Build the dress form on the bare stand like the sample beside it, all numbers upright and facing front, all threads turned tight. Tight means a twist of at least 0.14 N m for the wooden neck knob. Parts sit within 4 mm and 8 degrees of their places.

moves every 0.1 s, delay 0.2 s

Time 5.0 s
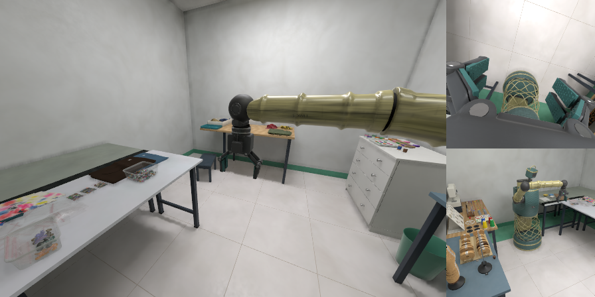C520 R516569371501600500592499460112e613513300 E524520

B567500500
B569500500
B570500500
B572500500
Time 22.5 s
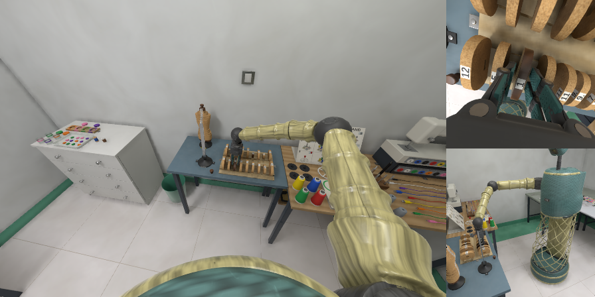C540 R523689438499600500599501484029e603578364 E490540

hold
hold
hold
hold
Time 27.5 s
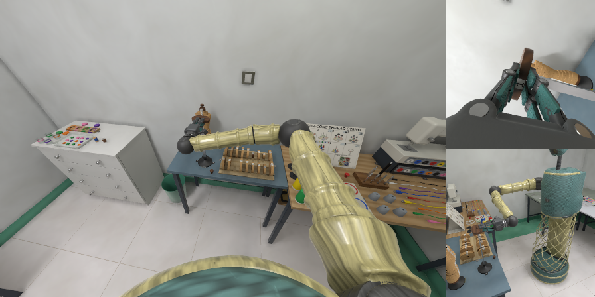C540 R465615446516500599500600500015e572585372 E490540

R499505500
R500505499
R500505499
R500505500
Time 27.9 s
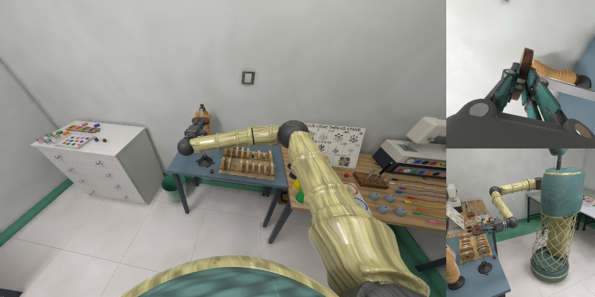C540 R465617445516500599500600500015e571586372 E490540

R500505500
R500504500
hold
hold
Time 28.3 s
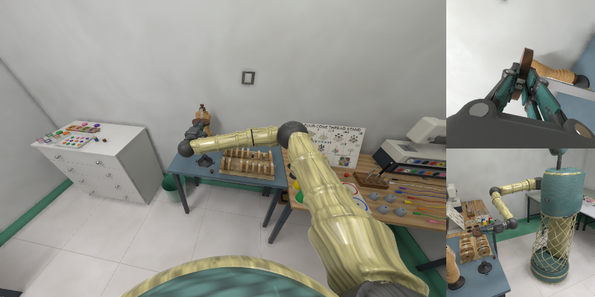C540 R465620445516500599500600500015e571587372 E490540

hold
R500510499
R500521499
R499535499
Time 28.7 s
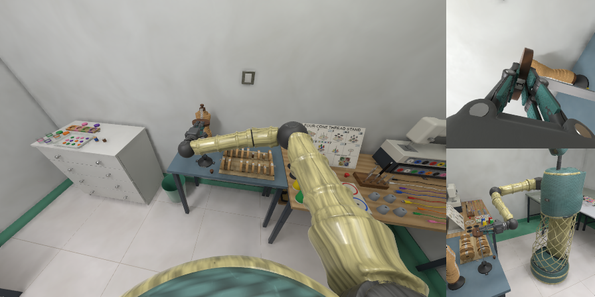C540 R465621446516500599500600500015e571588372 E490540

R499545499e493526498
R499551499e492530497
R500554499e491530496
R500553499e491530495
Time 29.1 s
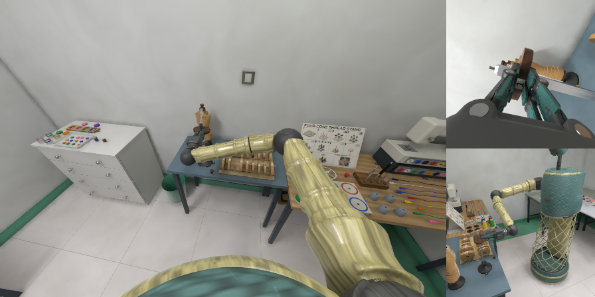C540 R465640446516500599500600500015e568598371 E490540

R500554499e491531494
R499553499e490530493
R499552499e487528493
R500550499e488528492
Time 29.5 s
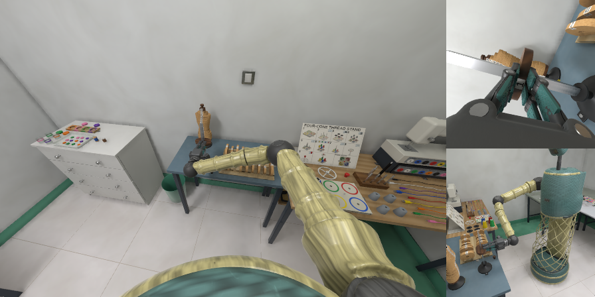C540 R465664446516500599500600500015e563611368 E490540

R500546499
R500534499
R500521499499499500510
R500509499499499500507
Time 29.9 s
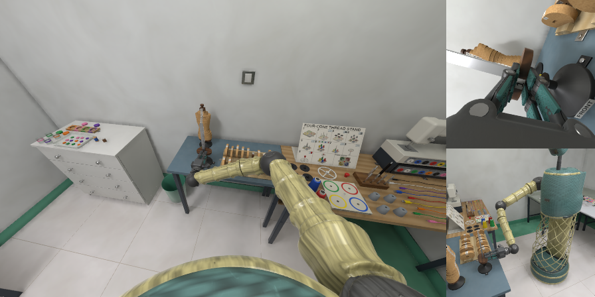C540 R465683445516500599500600500015e557622365 E490540

R500503499500500500500
R500500500
hold
hold
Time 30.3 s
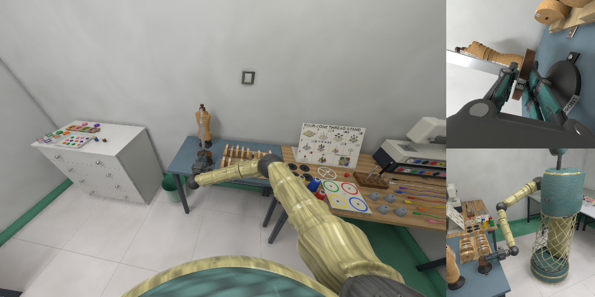C540 R465686445516500599500600500023e557624365 E490540

hold
R498501490
R498501480
R506490474499500499500
R518477476496500497506
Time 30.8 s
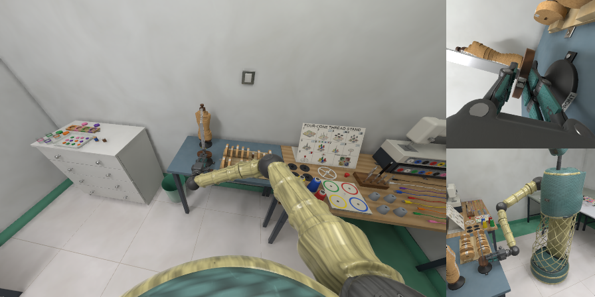C540 R465686441516500599500600500023e557624364 E490540

R528470489489498493500e544469507
R534469503481496489500e552460506
R532474512476495487500
R528480515474493487500
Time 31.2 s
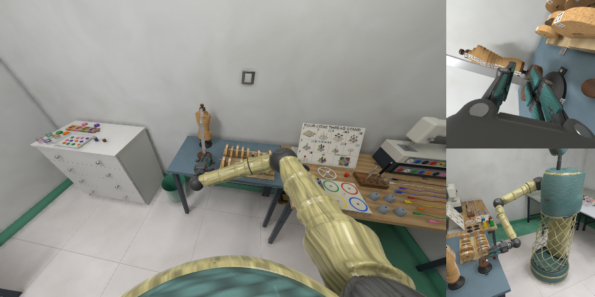C540 R476675436513515598510598484029e575612367 E490540

R525485517473490488500
R524488518473488490500
R522490518473486491500e532461495
R520492518474484492500e525464495
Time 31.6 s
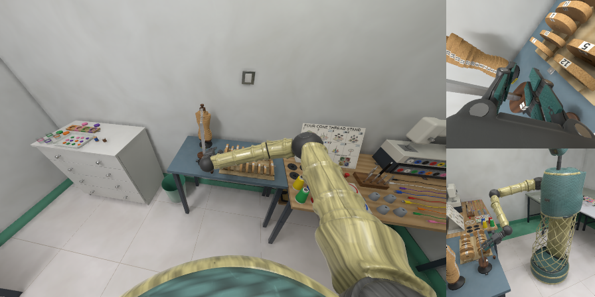C540 R487669443506550586533581451029e592592367 E490540

R518493518476483492500
R517494517477482493500e512473497
R515496516479482493500
R514498516482482494500
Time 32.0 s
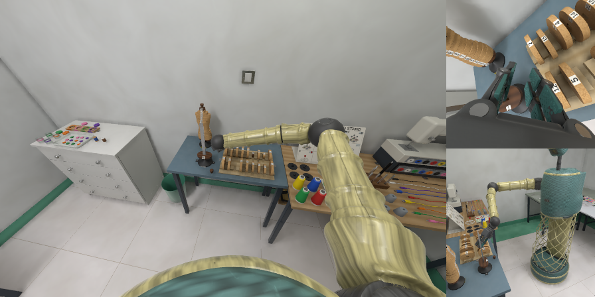C540 R496666452494580559559551437029e600578366 E490540

R512500515483482494500
R511499515484481493500e491500503
R511501514484480493500
R512503515484479492500
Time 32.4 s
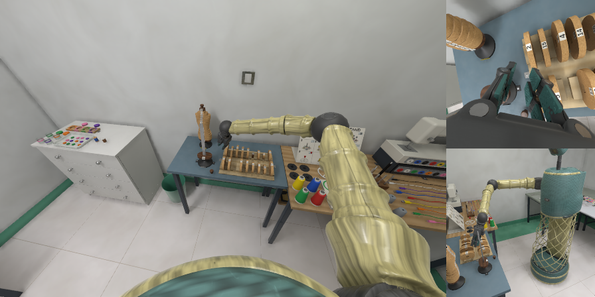C540 R501666458489592538577532445029e598574366 E490540

R511503518484478491500
R511506521484478491500
R510512524487481492500
R509515526490485493500
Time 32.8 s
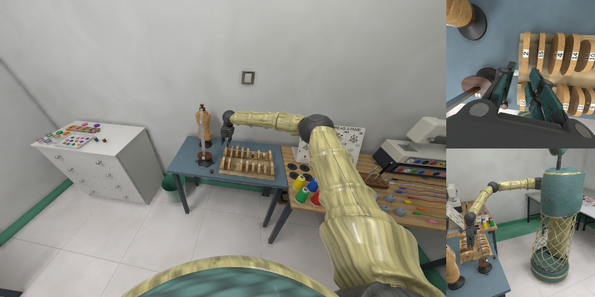C540 R506668466493599511594510468029e584579370 E490540

R506518522494489494500
R499518515
R496514508
R498506503501500499500
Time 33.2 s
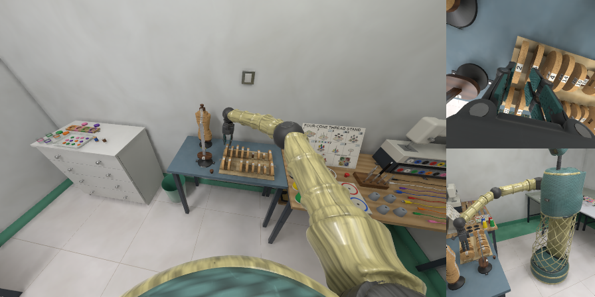C540 R508675475499600499599501484029e564589372 E490540

hold
hold
hold
R499506500
